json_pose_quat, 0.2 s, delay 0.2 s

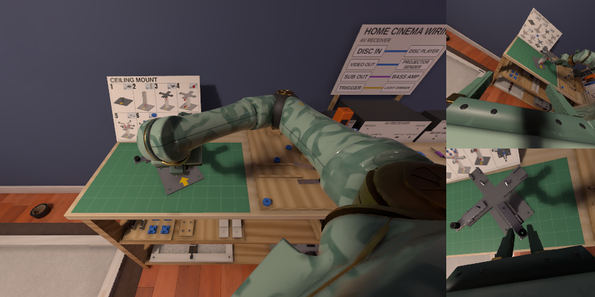R 468 -174 165, 43 -26 -86, -57 -82 -3, 27. L 292 367 317, 67 -56 -49, -47 -83 32, 110. Base. Head -40 43. Camera 141 -53 531, 57 -47 -68, -64 -77 0
{"right": {"position": [0.468, -0.174, 0.165], "rotation": [0.064, 0.921, -0.289, 0.252], "gripper": 0.027}, "left": {"position": [0.292, 0.367, 0.317], "rotation": [0.259, 0.850, -0.141, 0.436], "gripper": 0.110}, "base": [0.000, 0.000, 0.000], "head": [-0.689, 0.743]}

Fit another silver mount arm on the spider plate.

{"right": {"position": [0.467, -0.180, 0.166], "rotation": [-0.031, 0.918, -0.314, 0.239]}}
